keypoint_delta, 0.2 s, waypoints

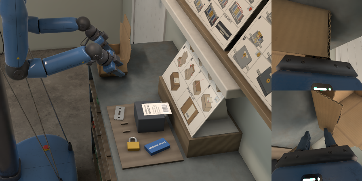R -39 1034 1599, 50 71 50, -16 -49 86, 45. L -95 1099 1877, 63 76 13, -20 0 98, 13. Base. Camera 1124, 2 59 81, 100 -3 0

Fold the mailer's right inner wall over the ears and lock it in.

R480507571521489495519483501 L498509499507496490502496516 B500500500
